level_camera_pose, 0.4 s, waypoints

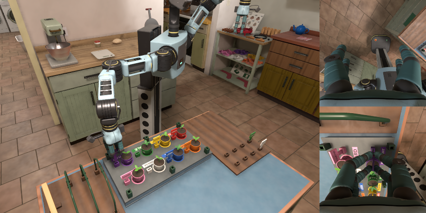R -184 622 570, 0 100 0, -56 0 83, 0, tips 18 -6 131, 19 10 131, -19 8 130, -19 -8 130. L 493 288 1273, 0 100 0, -37 0 -93, 112, tips 19 66 131, 19 -66 131, -19 -66 131, -19 66 131. Base. Camera 753, 0 57 82, 100 -1 0
R454656393500600500444500583000t500500500i500500500m500500500r500500500 L623572568500600500463500407112t500500500i500500500m500500500r500500500 B500500500

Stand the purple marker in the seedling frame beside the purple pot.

R454658393500600500442499581000t500508496i500487494m500491496r500509496
